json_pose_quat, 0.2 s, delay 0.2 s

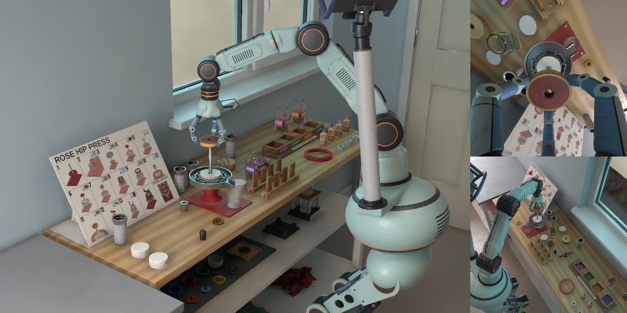R 473 267 230, 0 0 -100, -36 93 0, 68, tips 0 -41 146, 36 21 146, -37 21 146. Base. Camera -809 1884 1041, 54 -74 -39, -81 -59 1
{"arm": {"position": [0.473, 0.267, 0.230], "rotation": [0.002, 0.182, -0.983, 0.001], "gripper": 0.068, "thumb": [0.000, -0.041, 0.146], "index": [0.036, 0.021, 0.146], "middle": [-0.037, 0.021, 0.146]}, "base": [0.000, 0.000, 0.000]}

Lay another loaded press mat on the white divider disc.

{"arm": {"position": [0.473, 0.266, 0.220], "gripper": 0.053, "thumb": [0.000, -0.032, 0.145], "index": [0.026, 0.015, 0.144], "middle": [-0.027, 0.015, 0.144]}}
